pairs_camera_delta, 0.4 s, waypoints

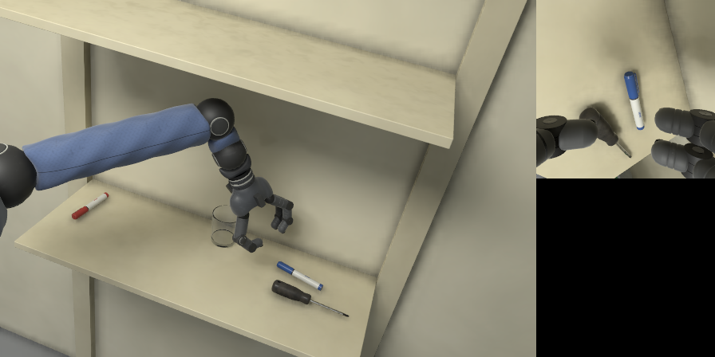R 4 148 1304, 35 78 52, 74 -57 37, 46, tips 0 -35 158, 15 33 160, -15 33 160. Camera 940, 17 -83 -53

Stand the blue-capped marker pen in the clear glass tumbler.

position x=+24 y=+28 z=+38 rotation rx=-9.2 ry=-21.1 rz=-1.3 grip=+1 thumb thumb_x=+0 thumb_y=+0 thumb_z=+1 index index_x=+0 index_y=+1 index_z=+0 middle middle_x=+0 middle_y=+1 middle_z=+0
